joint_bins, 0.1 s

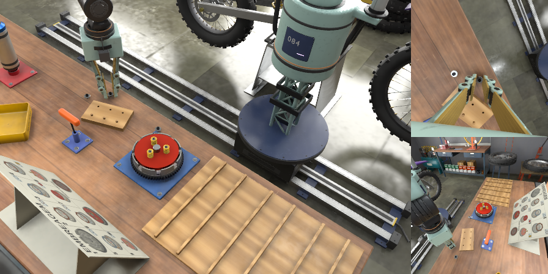R joints 26 56 89 0 35 -80, 814 -376 29, 0 0 -100, -81 58 0, 19. Torso joints 167. Base. Camera 1454 472 960, -55 -37 -75, -61 79 6

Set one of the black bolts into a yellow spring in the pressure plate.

128 128 128 128 128 128 20 128 128 128 128
